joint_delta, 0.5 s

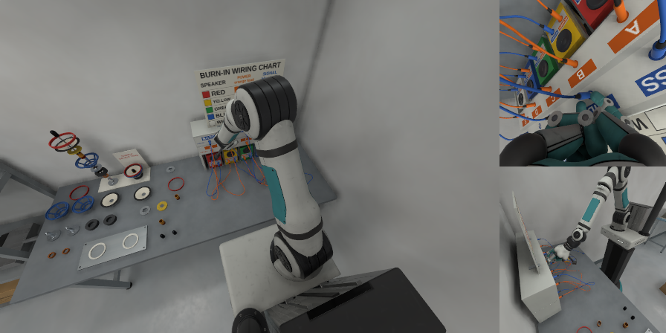R joints -11 31 113 73 -20 -53, 709 42 252, 69 -20 -70, 67 -18 72, 40, tips 0 43 55, -13 8 65, 16 13 144, -14 15 143, 13 0 70. Torso joints 780. Base. Camera 11 162 918, 57 -20 -80, -33 -94 0

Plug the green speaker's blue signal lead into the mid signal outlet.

R522486513407549448507t500496519i519490459m508510503r500501499l482505450 B500500500
